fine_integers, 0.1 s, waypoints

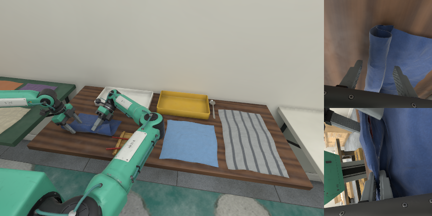R 572 -37 32, -75 40 -52, 56 -3 -83, 8. L 578 68 33, 7 -37 -93, 99 -7 10, 60. Base. Camera -41 -431 698, 78 4 -62, 8 -100 4
57169,-3716,3229,-17094,-13175,4962,772,57777,6826,3276,20693,18863,-2857,6026,0,0,0

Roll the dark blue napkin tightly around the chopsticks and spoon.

57182,-3674,3264,-17188,-13263,4865,466,57049,6862,2998,20286,18011,-1443,5255,-34,59,-2
